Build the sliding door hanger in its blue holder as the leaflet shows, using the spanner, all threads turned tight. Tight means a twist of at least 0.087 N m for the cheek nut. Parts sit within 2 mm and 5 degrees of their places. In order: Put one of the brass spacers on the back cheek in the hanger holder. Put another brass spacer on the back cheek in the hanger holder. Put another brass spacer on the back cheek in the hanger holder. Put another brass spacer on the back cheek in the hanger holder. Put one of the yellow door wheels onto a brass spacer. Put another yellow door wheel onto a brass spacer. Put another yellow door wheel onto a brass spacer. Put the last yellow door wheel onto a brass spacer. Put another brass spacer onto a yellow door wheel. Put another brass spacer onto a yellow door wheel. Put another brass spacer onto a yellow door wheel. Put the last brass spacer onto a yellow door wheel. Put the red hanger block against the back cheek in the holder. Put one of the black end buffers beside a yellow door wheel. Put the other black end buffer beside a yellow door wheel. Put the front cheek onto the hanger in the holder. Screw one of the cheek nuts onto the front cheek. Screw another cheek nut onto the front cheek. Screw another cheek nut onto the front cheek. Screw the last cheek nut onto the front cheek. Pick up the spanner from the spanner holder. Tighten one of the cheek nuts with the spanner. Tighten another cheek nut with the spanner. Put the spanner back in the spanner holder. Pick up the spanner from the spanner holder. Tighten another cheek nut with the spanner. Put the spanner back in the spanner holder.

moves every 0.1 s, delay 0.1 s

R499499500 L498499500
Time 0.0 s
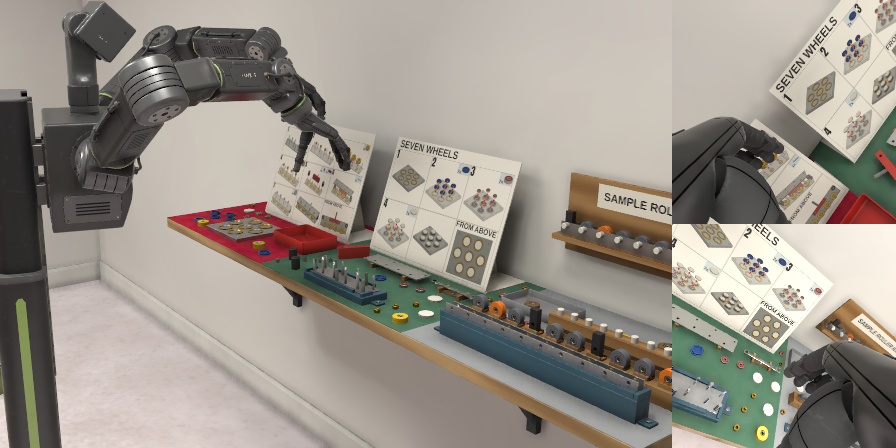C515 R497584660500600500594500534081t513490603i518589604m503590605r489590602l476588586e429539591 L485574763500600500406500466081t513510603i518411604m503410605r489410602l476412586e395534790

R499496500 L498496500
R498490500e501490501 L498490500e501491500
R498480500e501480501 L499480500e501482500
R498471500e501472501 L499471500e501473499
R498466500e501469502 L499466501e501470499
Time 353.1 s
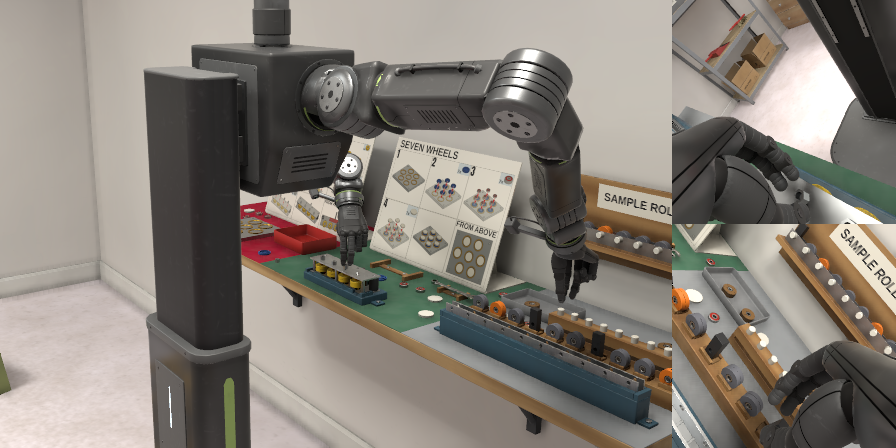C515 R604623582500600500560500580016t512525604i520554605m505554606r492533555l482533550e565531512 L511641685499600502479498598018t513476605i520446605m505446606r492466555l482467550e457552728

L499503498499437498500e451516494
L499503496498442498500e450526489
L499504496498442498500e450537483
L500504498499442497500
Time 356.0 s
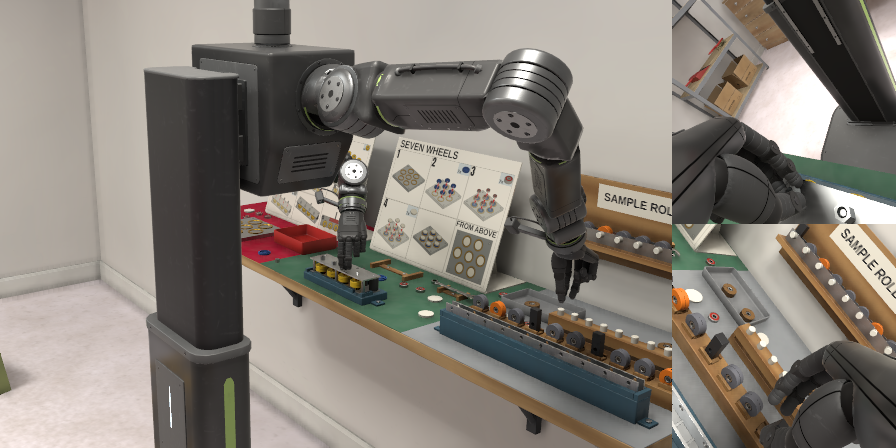C515 R604623582500600500560500580016t512525604i520554605m505554606r492533555l482533550e565531512 L511645685501600501515499599001t514468604i520454605m504455605r492467549l483467545e458560726

L498499499500578501500i499503499r499499499l500499499e575479483
L498499499501578501500e575472479
L498499500501578501500e571469474
L498499500501578501500t498489496m501502499r500499499l500499499e562472472
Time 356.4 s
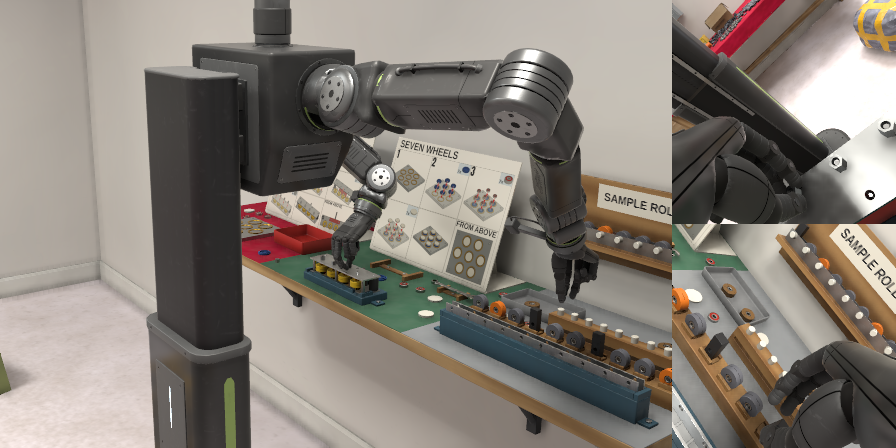C515 R604624582500600500560500580016t512525604i520554605m505554606r492533555l482533550e565531512 L511645685501600499582499557002t514469605i519454605m504456604r492466548l482467544e479556722

L498499500501578501500e555474470
L498499500501577500500e551473467
L498499500501560500500
L498499501501538500500
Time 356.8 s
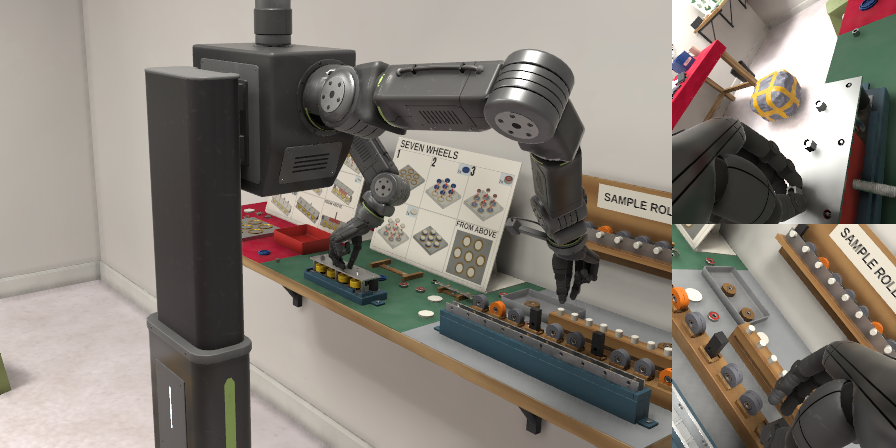C515 R604624581500600500560500580016t512525604i520554605m505554606r492533555l482533550e565531512 L511645685501600499598499479002t514469604i519453605m505455605r492465548l482466543e497548713

hold
hold
hold
hold
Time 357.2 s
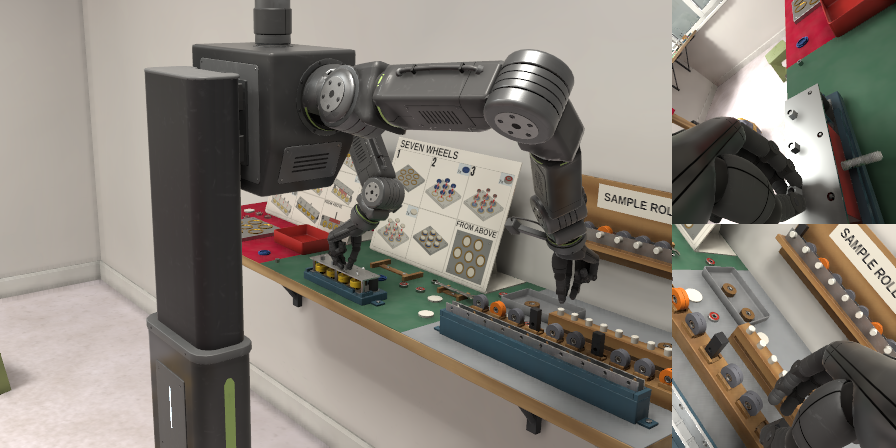C515 R604624582500600500560500580016t512525604i520554605m505554606r492533555l482533550e565531512 L511644685500600500586500449002t513469604i520453605m505454605r492465548l482466543e502544709

L498499500500498500500t498491497r500499500l500499500
L498499500500496500500t499496499i500501500m500501500
L498498500500492500500t500501500i500499500m500499500r500501500l500501500
L498497500500487500500t500501500r500501500l500501500
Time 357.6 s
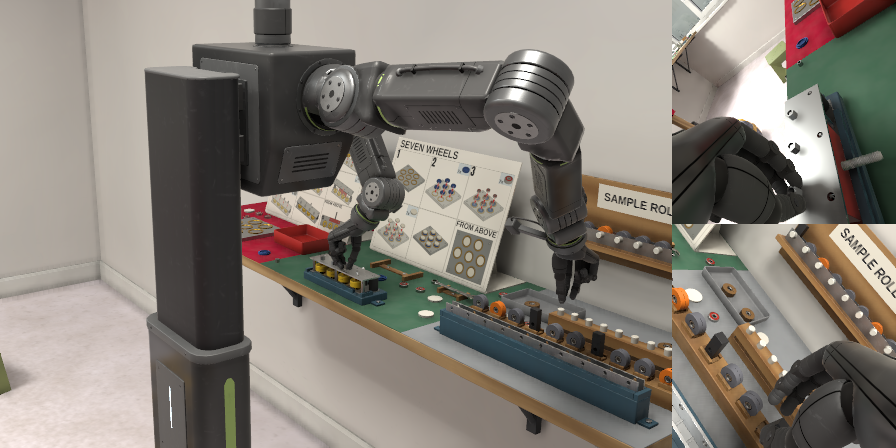C515 R604624582500600500560500580016t512525604i520554605m505554606r492533555l482533550e565531512 L511644685500600500586500450003t513469605i520453605m505454605r492464547l482465543e502544709

L498494500500477499500t500501500i500498500m500498500
L498492500500465499500t500501500i500497500m500497500e484500513
L499492500500450499500t500504500i500495500m500495500e478502517
L499493501500438500500t500505499i500495500m500493500r500500503l500500501e470504521
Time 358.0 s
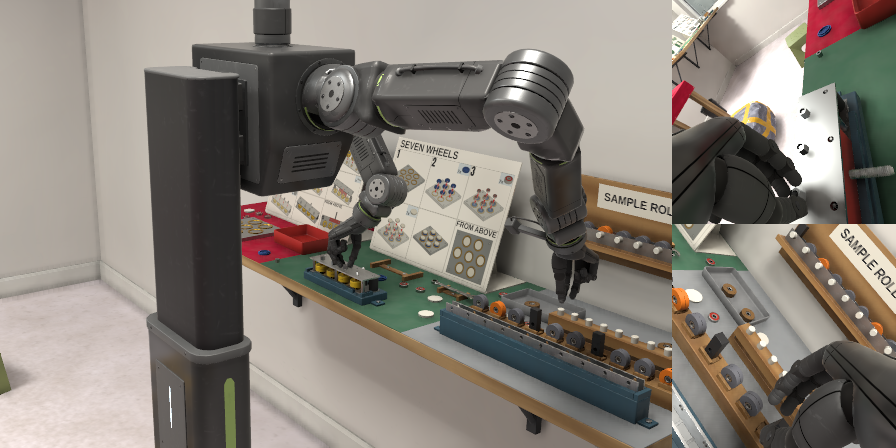C515 R604623582500600500560500580016t512525604i520554605m505554606r492533555l482533550e565531512 L511643685500600500595500468008t513472605i520451605m505452605r492466548l482466543e499545711

L499495501500429500500m500495500r500501503l501501504e461507525
L499496500499424500500t500502500r500501506e453509527
L499498500499423500500i500499500e441517528
L499499500499422500500e431520527
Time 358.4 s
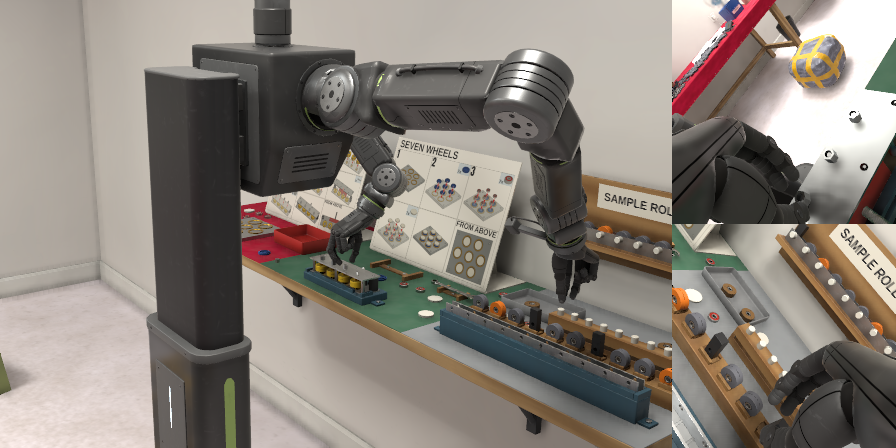C515 R604624582500600500560500580016t512525604i520554605m505554606r492533555l482533550e565531512 L511641685500600501594499535018t513476604i520446605m505446605r492466551l482467546e489546718

L499499501499422500500r500500502l500500501
L499500501499421500500l500500501
L499499501499421499500l500500501
L499499501500422499500l500500501
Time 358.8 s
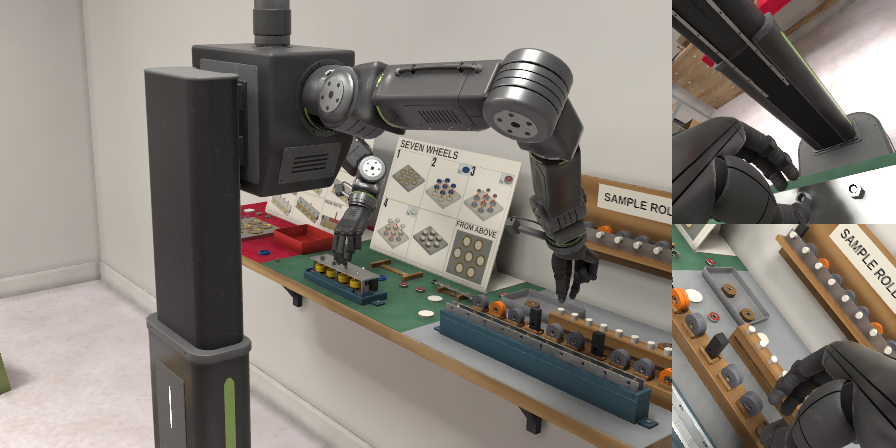C515 R604623582500600500560500580016t512525604i520554605m505554606r492533555l482533550e565531512 L511641685500600501539500592018t513477605i520446605m505446605r492467555l482467548e470551726

L499499500500424499500l500500501e436502504
L499499500500426499500l500500502e442504500
L499499499499431499500e446508497
L500498498498438498500e449518492
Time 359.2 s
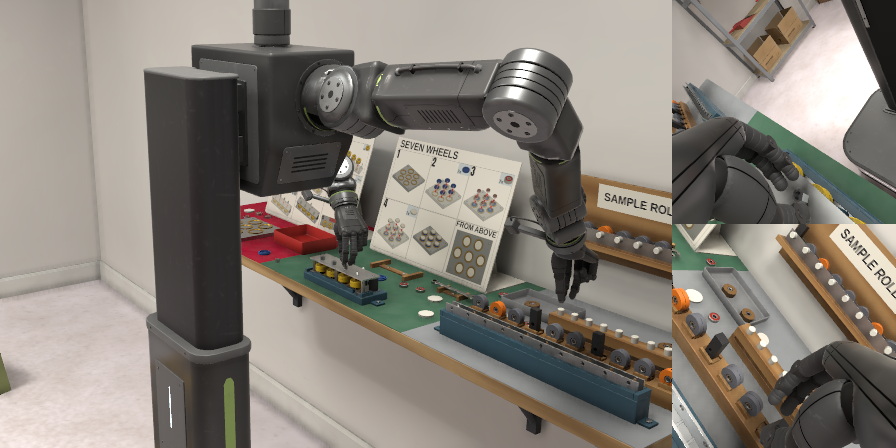C515 R604623582500600500560500580016t512525604i520554605m505554606r492533555l482533550e565531512 L511642686498600502461497592018t513477605i520446605m505446605r492467555l482467549e451551728

L500497496498442497500
L500498498499442497500
L500499500500438497500
L501501502501432497500
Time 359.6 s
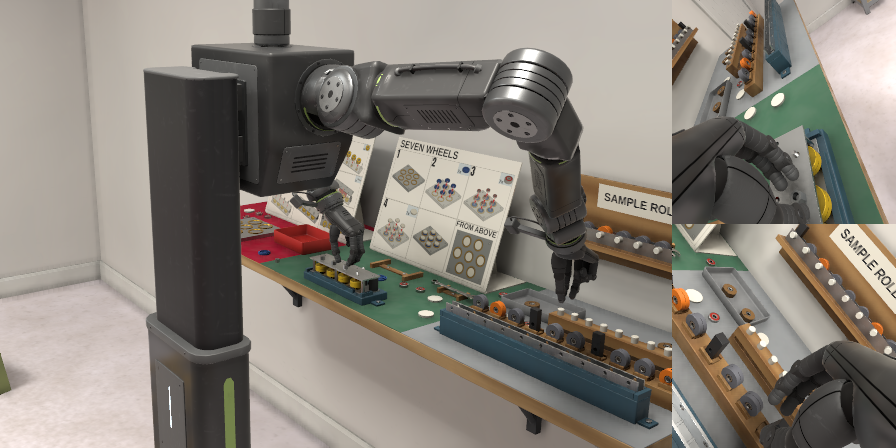C515 R603623582500600500560500580016t512525604i520554605m505554606r492533555l482533550e565531512 L510642685497600500414497550018t513477605i520445605m505446605r492467555l482467550e436558726

L501502502502427497500
L502503502502423496500
L502504501502421496500
L501503500502434496500
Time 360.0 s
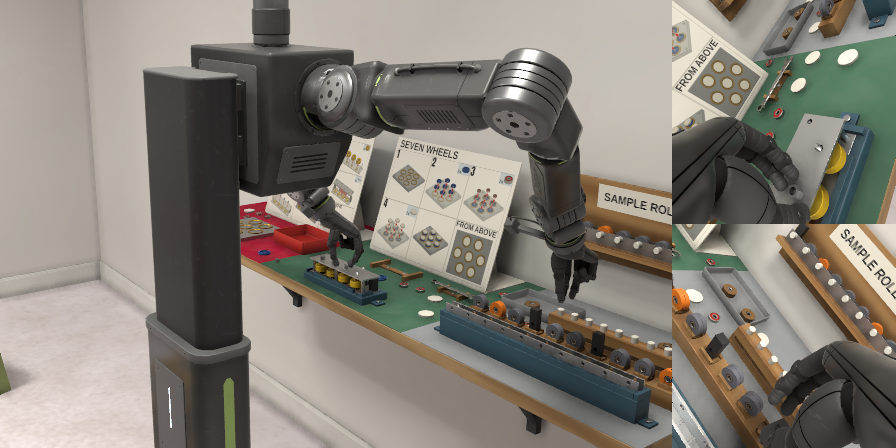C515 R603623582500600500560500580016t512525604i520554605m505554606r492533555l482533550e565531512 L510643685497600499402497481018t513477605i520445605m505446605r492467555l482467550e430570720

L500502499502456497500
L499500499
hold
hold
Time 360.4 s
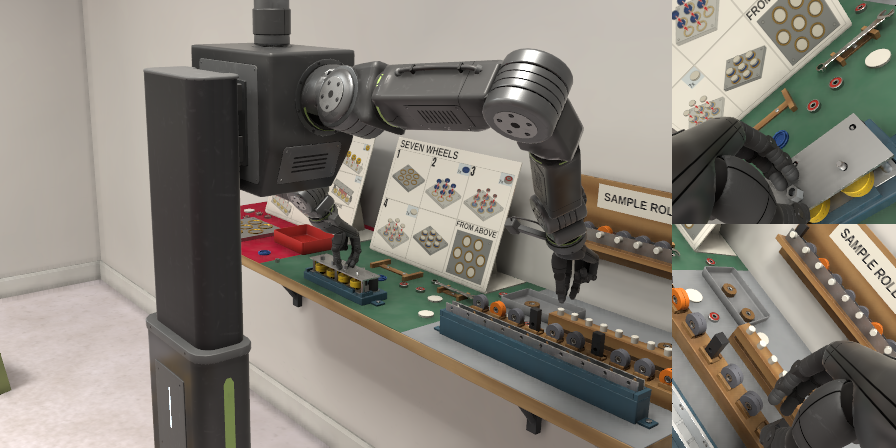C515 R604623582500600500560500580016t512525604i520554605m505554606r492533555l482533550e565531512 L511644685500600499427499432018t513477605i520445605m505446605r492467555l482467550e434583714

hold
Lt500499500m500501500
L499500500500501500500t500494500i500504500m500505500
L499500500500503500500
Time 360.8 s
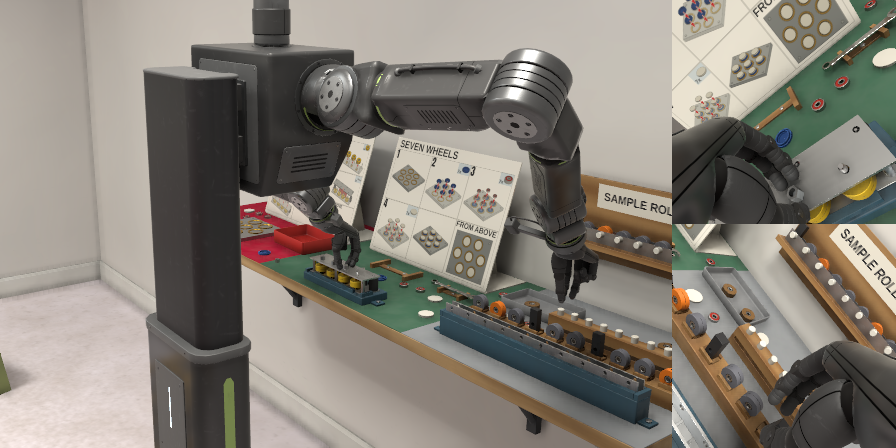C515 R604623582500600500560500580016t512525604i520554605m505554606r492533555l482533550e565531512 L511644685500600500429500430018t513476605i520446605m505446605r492467555l482467550e434584714

L499500500500505500500t500494500i500504500m500505500
L499500500500506500500t500495500i500505500m500505500
L499499500500509500500m500505500
L499499500500513500500t500500499i500505500m500506500
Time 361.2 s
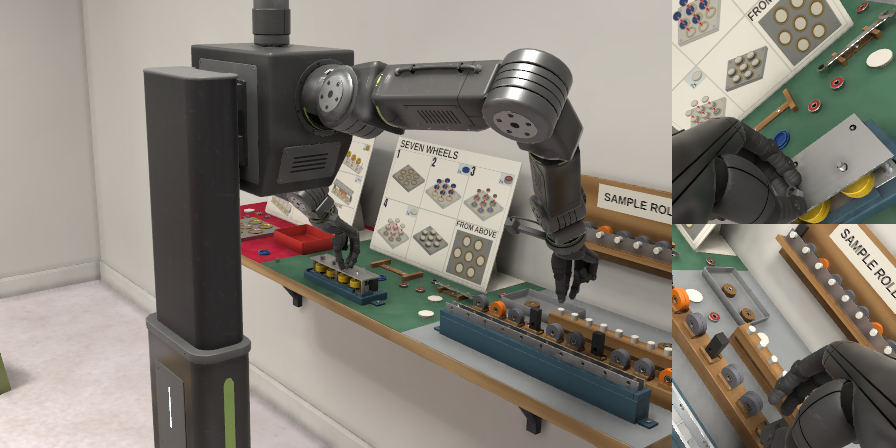C515 R603623582500600500560500580016t512525604i520554605m505554606r492533555l482533550e565531512 L511644685500600500425500433006t513470605i520451605m506453606r492467555l482467550e434583714

L499500500500521500500t500496498i500501499m500501499
L499500500500531500500t500490497i499502499m499502498r500499499l500500499
L499500500500545500500t501486496i499504498m499504497r500500497l501500498e488467515
L499499500500556500500t500488497i499503499m500504498
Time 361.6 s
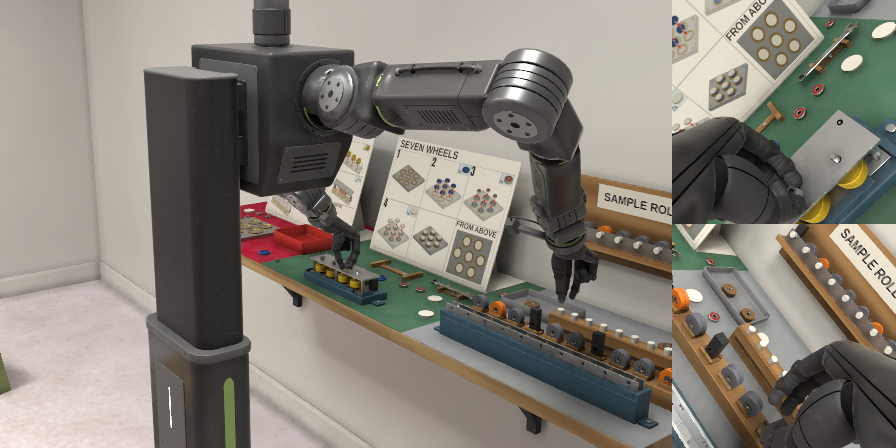C515 R604623582500600500560500580016t512525604i520554605m505554606r492533555l482533550e565531512 L511644685500600500412500452003t513469604i520452605m505454605r492466554l482467550e431579716

L500499500499560500500t500489496i499504498m500504498l501500498
L500499500499560499500r500500498l500500498
L500499500499558499500r500500498l500500498
L500499499499557498500t499491497m500505498r500500498l500500498e530463519
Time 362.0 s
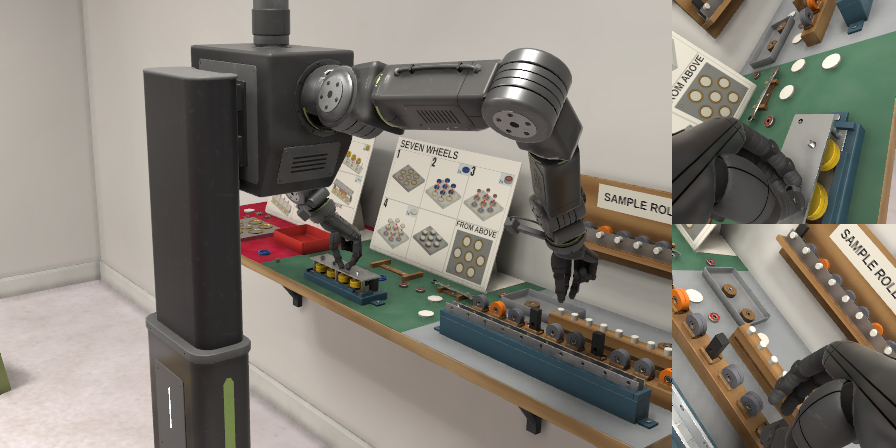C515 R603623582500600500560500580016t512525604i520554605m505554606r492533555l482533550e565531512 L510645685498600501401498512001t514467604i520452605m505454605r492467552l482467547e430568721

L500498499499554498500
L500498500499550499500r500500498l500500498e547463517
L500499502500551499500e539481510
L500499501501554500500
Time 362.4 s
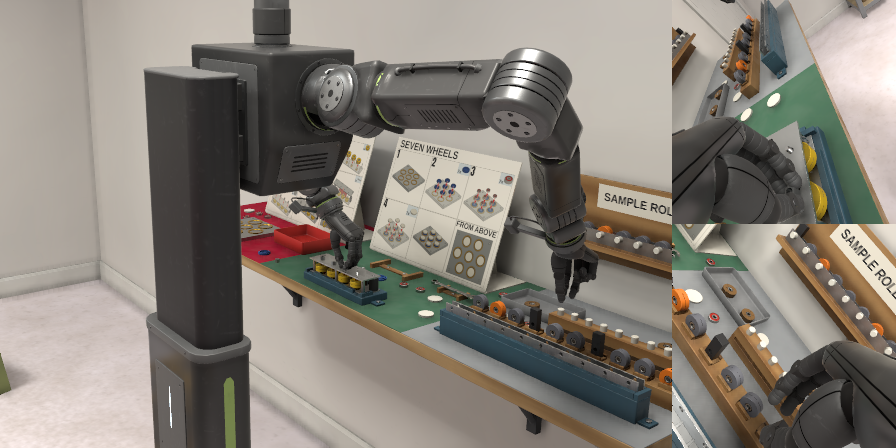C515 R604623582500600500560500580016t512525604i520554605m505554606r492533555l482533550e565531512 L511645685499600500423500564002t512468604i519454604m505454605r492467549l482467545e439557727

L500498500499562499500
L500498499498571500500r499499499l500499499
L499499498497577500500e553511496
L499499498498580500500
